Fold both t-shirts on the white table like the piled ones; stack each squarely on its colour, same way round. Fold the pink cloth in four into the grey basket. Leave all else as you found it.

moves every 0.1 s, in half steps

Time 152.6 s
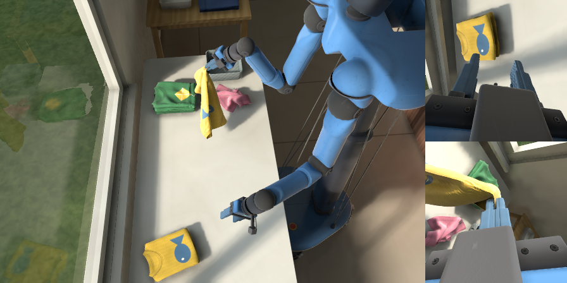C556 R479803559429567522440426531003e568828553 L497857402443582507582557498049e591830446

hold
hold
hold
hold
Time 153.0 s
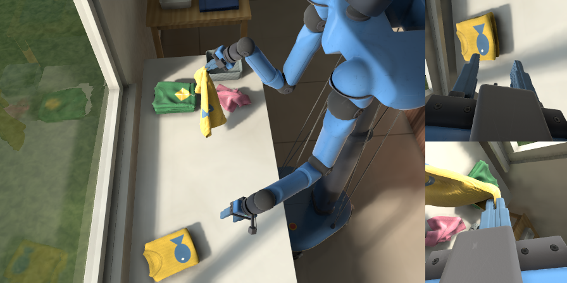C556 R479803559429567522440426531003e568828553 L497857403443582507582557498049e591830446

hold
hold
hold
hold
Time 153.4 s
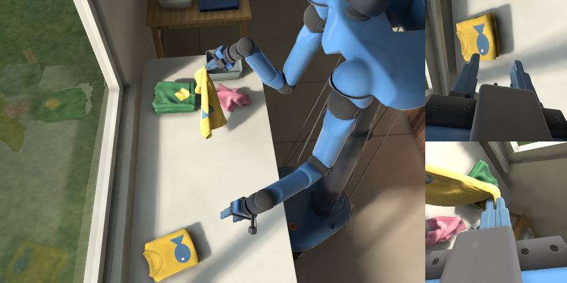C556 R479803559429567522440426531003e568828553 L497857402443582507582557498049e591830446

hold
hold
hold
hold
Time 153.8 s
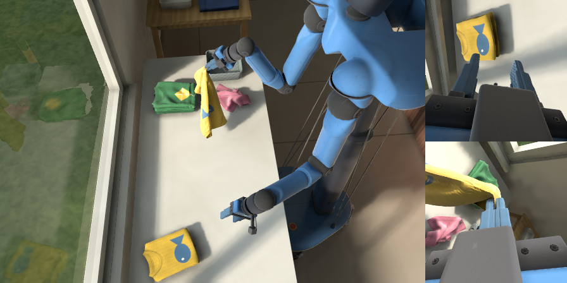C556 R479803559429567522440426531003e568828553 L497857402443582507582557498049e591830446

hold
hold
hold
hold
hold
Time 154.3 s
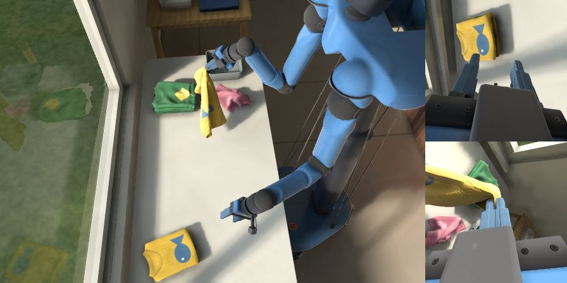C556 R479803559429567522440426531003e568828553 L497857402443582507582557498049e591830446

hold
hold
hold
hold
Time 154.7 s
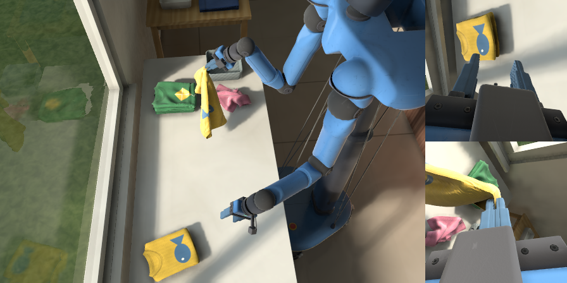C556 R479803559429567522440426531003e568828553 L497857402443582507582557498049e591830446

hold
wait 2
R501524495493500500500
R502548487488500500500
R500552481487502498500
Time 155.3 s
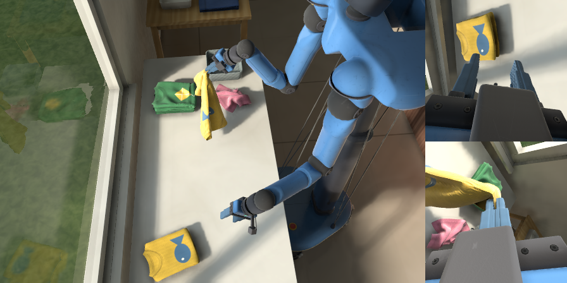C556 R479809558429568519440428534003e572829554 L497857402443582507582557498049e591830446

R501546474486500499500
R502542464486498499500
R502538452487496498500
R503534442489496497500
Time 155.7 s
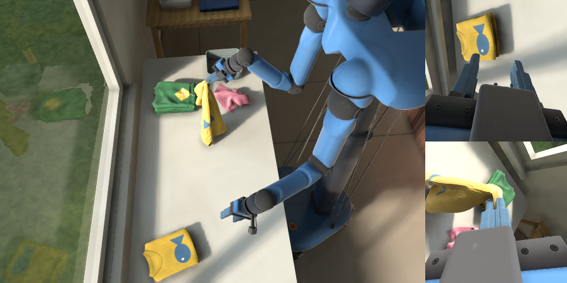C556 R479818550430570512439432541003e579830554 L497857403443582507582557498049e591830446

R504532435489494497500
R503530433489494497500
R503526433488494495500
R503526431487492494500
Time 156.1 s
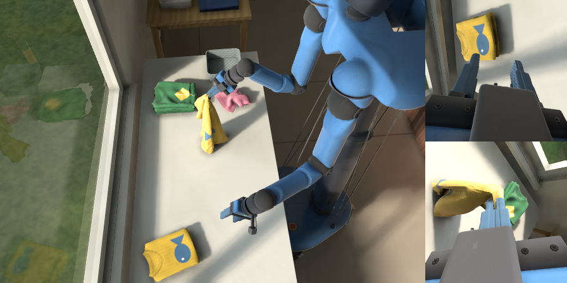C556 R480825535432573504435437543003e581830553 L497857402443582507582557498049e591830446

R503524426489492493500
R503526426489492493500
R504528428490492494500
R504530432490494494500
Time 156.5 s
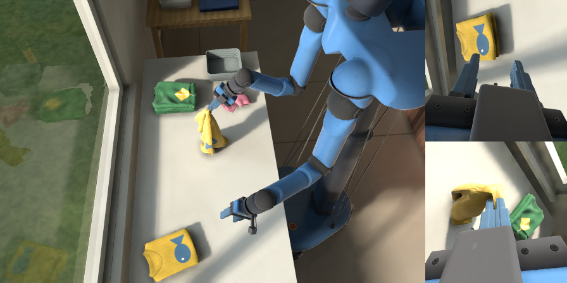C556 R480831519435576494430444544003e579830551 L497857402443582507582557498049e591830446

R504532435491494493500
R503536438493494492500
R503538438493494492500
R503540438493494492500
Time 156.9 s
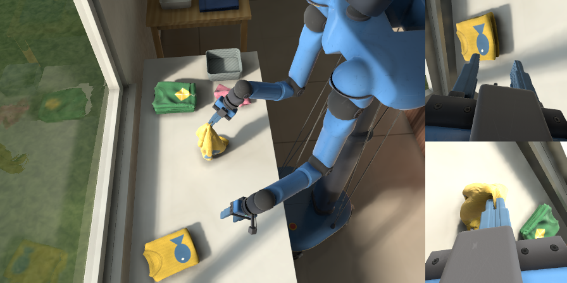C556 R481839505440579487425450544003e577829549 L497857403443582507582557498049e591830446

R502542441494494494500
R502544441494494494500
R503546442493494492500
R502548445493494492500
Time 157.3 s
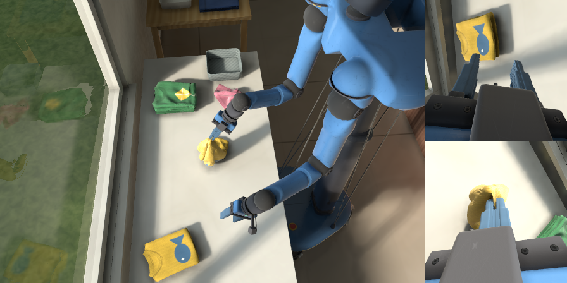C556 R482849492445581481421456543003e575829546 L497857402443582507582557498049e591830446

R503550447493494492500
R503554447491494493500
R502550452492494495500
R502530471
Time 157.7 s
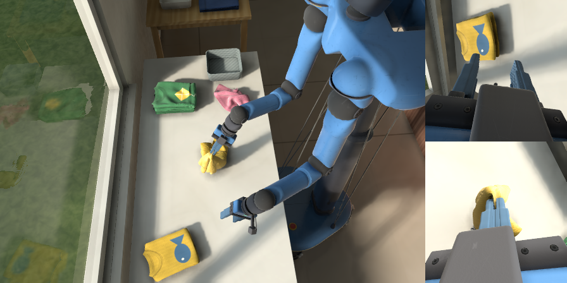C556 R482861480450583475417462541003e573828544 L497857402443582507582557498049e591830446

R502510492499498498500
hold
R501498502
hold
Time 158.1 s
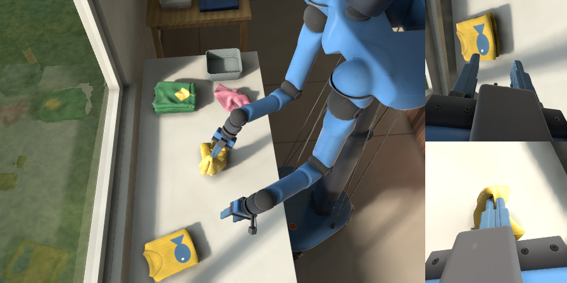C556 R482862479450583474417463541003e573828543 L497857402443582507582557498049e591830446

hold
hold
R500496500
hold
R500498500
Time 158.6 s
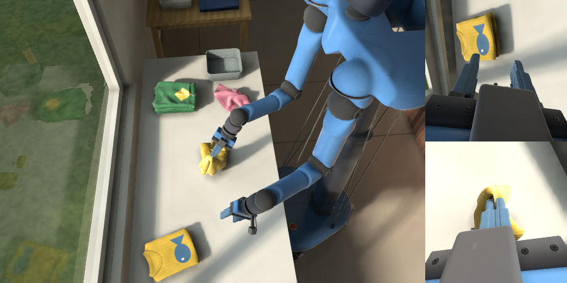C556 R482862479450583474417463541003e573828543 L497857402443582507582557498049e591830446

R500500500
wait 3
R500498500e499506498 Le499506498
Re496512498 Le496514498
Re496520498 L500498500e495520496
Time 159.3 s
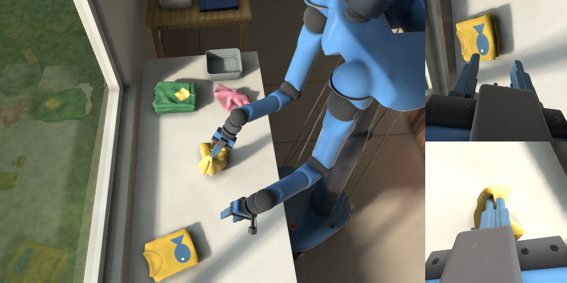C556 R482862479450583474417463541003e573829543 L497857402443582507582557498049e591832446

Re495524496 L500496500e491524493
Re494528494 Le490530492
Re491532493 Le489534493
Re491534493 Le488536491
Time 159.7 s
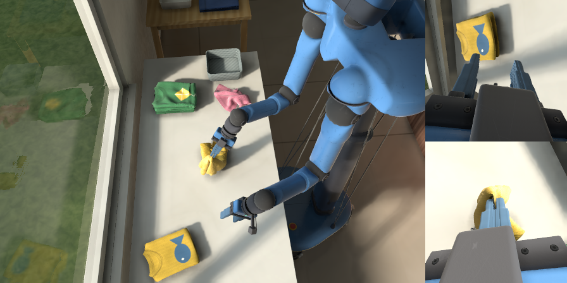C556 R482862479450583474417463541003e572835542 L497857402443582507582557498049e589838444

Re490536492 Le487538489
Re488536491 Le484538489
Re488536491 Le483538487
Re487536489 Le483538487
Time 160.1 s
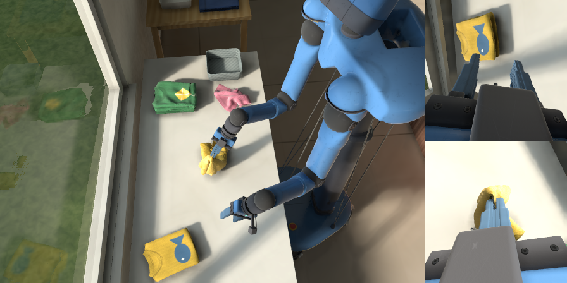C556 R482862479450583474417463541003e569843540 L497857403443582507582557498049e586847442

Re487534489 Le482536485
Re488530491 L500500500e483532487
Re490526492 Le486526488
Re491520493 Le488522491
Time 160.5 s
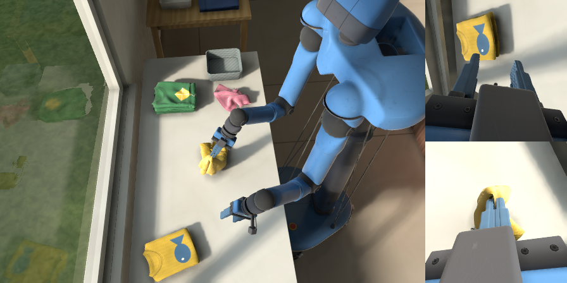C556 R482862479450583474417463541003e567850538 L497857402443582507582557498049e583854439

Re492516495 Le491516493
R500500500 L500502500
hold
hold
hold
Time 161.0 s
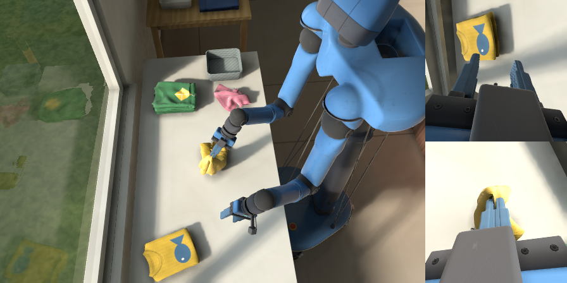C556 R482862479450583474417463541003e566852538 L497857402443582507582557498049e581856438

hold
R503514485501498497500
R503530470500498496500
R502538460500496493500
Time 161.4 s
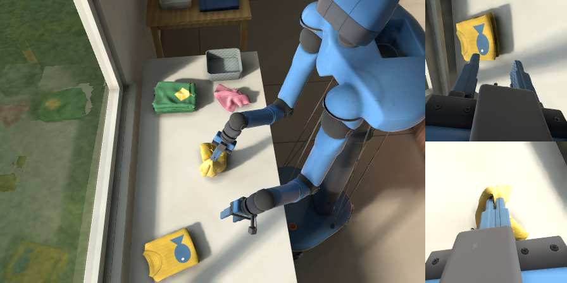C556 R482866475453584474415465540003e566852537 L497857402443582507582557498049e582856438

R501542455499494491500
R503548450499494491500
R503552447499494491500
R503554442498494489500
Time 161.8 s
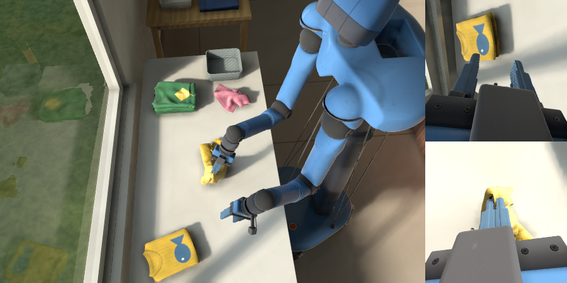C556 R483877464460587472411470536003e563850532 L497857402443582507582557498049e582856438

R504556440500494488500
R504558440500494488500
R504556440498494489500
R502556441501494490500
